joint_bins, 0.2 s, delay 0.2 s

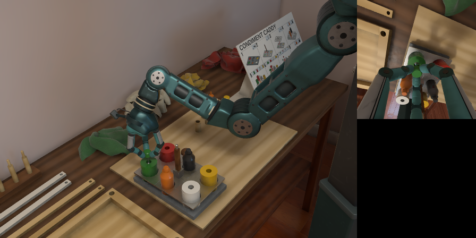R joints -51 29 91 31 -94 135, 337 409 130, 0 -1 -100, 27 -96 1, 16, tips 0 -15 151, 15 8 151, -15 9 151. Torso joints 710. Base. Camera -532 614 887, 76 -28 -59, -37 -93 -5

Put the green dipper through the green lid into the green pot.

128 126 124 128 133 125 24 128 127 128 129 128 129 128 128 128 128 128 128 128
